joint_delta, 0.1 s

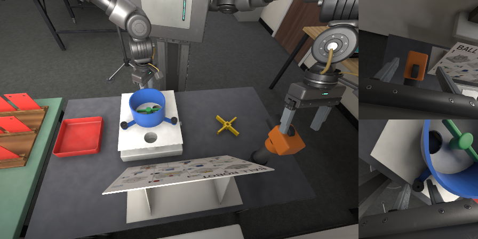R joints 114 -1 -121 120 -51 6 -44, 388 -38 130, 0 0 -100, 95 -32 0, 40. L joints 125 51 -119 91 -75 2 -36, 610 471 305, 39 12 -91, 29 -96 0, 88. Torso joints 715. Base. Camera 907 162 667, -58 -5 -81, -15 99 5

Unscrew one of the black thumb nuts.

R484508517500476494817500 L499500500501501499501500 T501 B500500500
